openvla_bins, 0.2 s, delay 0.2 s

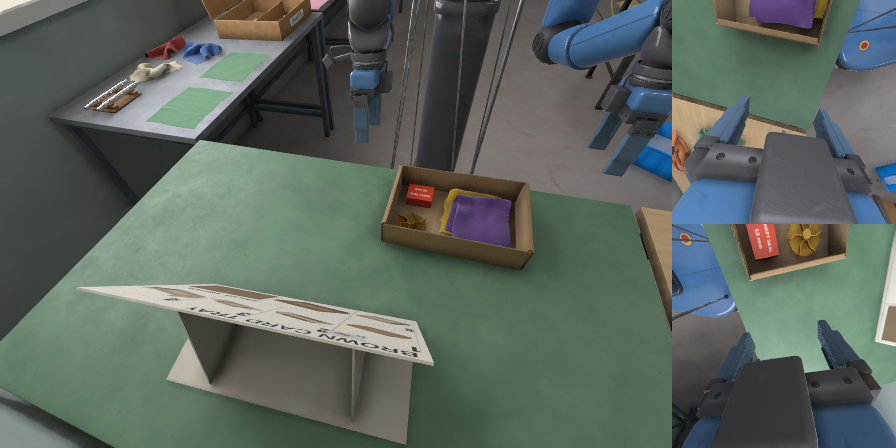R 72 -213 691, 6 79 61, -34 59 -73, 91. L 498 -127 574, -1 76 65, 34 -60 72, 94. Base. Camera 578, -9 -64 -76

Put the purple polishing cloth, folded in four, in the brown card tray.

done
